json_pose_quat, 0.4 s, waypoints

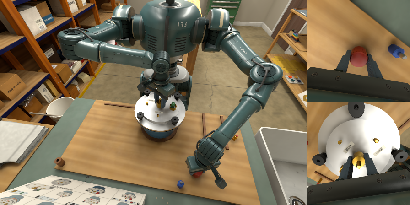R 340 4 197, 0 0 -100, -58 -81 0, 29. L 553 194 35, 0 1 -100, 33 -94 -1, 40. Base. Camera 774 51 676, -67 -12 -74, -16 99 -1
{"right": {"position": [0.340, 0.004, 0.197], "rotation": [0.001, -0.952, 0.305, 0.000], "gripper": 0.029}, "left": {"position": [0.553, 0.194, 0.035], "rotation": [0.004, -0.986, -0.168, 0.000], "gripper": 0.040}, "base": [0.000, 0.000, 0.000]}

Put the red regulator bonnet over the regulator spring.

{"right": {"rotation": [0.001, -0.987, 0.162, 0.000], "gripper": 0.044}, "left": {"gripper": 0.035}}
